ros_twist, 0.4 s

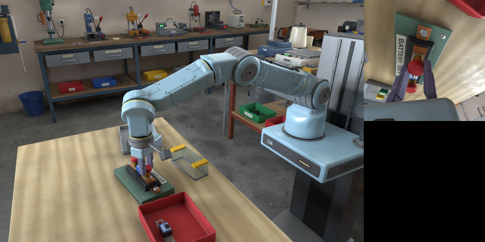R 755 50 928, 0 0 -100, 79 61 0, 28. Base. Camera 945 729 1399, -38 -82 -42, -90 43 -2

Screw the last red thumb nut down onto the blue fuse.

twist: {linear: {x: 0.006, y: -0.028, z: 0.000}, angular: {x: 0.01, y: 0.02, z: -2.08}}
gripper: {position: 0.000}
cmd_vel: {linear: {x: 0.000, y: 0.000}, angular: {z: 0.000}}
